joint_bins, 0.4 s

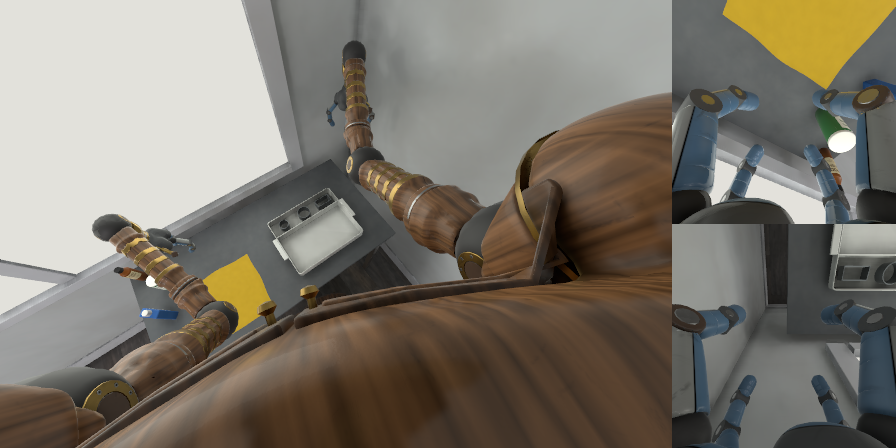R joints -2 48 24 59 -18 -104 -79, 838 -370 352, 0 0 -100, 51 86 0, 131, tips 0 -76 179, 75 0 179, 0 75 179, -75 0 179. L joints 11 13 20 94 -4 -106 -29, 566 492 204, 0 0 -100, -100 -5 0, 99, tips 0 62 179, 56 0 179, 0 -57 179, -56 0 179. Torso joints 666. Base. Camera 95 -21 1087, 38 -15 -91, -36 -93 0

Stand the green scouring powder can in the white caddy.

128 128 128 128 128 128 128 176 128 128 128 128 128 128 128 128 128 128 128 128 161 137 127 105 126 142 23 115 128 125 128 128 128 128 128 129 128 128 128 128 128 128 128 128
